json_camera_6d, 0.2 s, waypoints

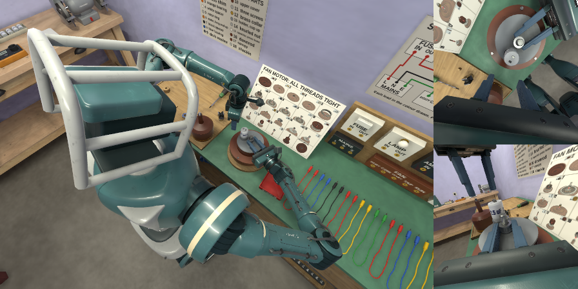R 161 -15 934, -50 -69 52, 86 -45 24, 25. L 82 -96 895, 2 52 85, -32 81 -49, 50. Base. Camera 928, -3 -52 -85
{"right": {"position": [0.161, -0.015, 0.934], "rotation": [-0.063, -0.571, -0.819, 0.861, -0.446, 0.245], "gripper": 0.025}, "left": {"position": [0.082, -0.096, 0.895], "rotation": [0.949, 0.262, -0.177, -0.316, 0.813, -0.489], "gripper": 0.050}, "base": [0.000, 0.000, 0.000]}

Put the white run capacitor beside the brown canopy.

{"right": {"position": [0.161, -0.015, 0.934], "rotation": [-0.071, -0.573, -0.816, 0.861, -0.448, 0.240], "gripper": 0.015}, "left": {"position": [0.122, -0.078, 0.882], "rotation": [0.904, 0.351, -0.243, -0.426, 0.779, -0.459], "gripper": 0.050}, "base": [-0.001, 0.000, 0.000]}
